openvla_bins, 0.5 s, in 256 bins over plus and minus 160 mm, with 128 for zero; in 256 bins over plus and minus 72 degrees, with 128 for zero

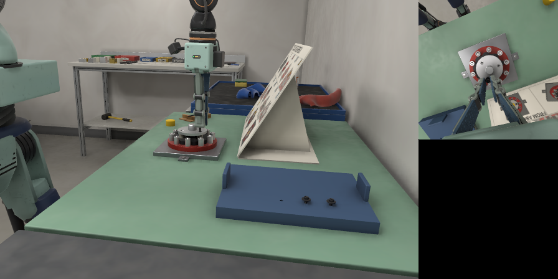R -20 -53 879, -2 96 29, 26 -27 93, 14. Base. Camera 1137, 2 -96 -29

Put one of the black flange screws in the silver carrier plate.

128 137 131 128 128 128 20 128 128 128
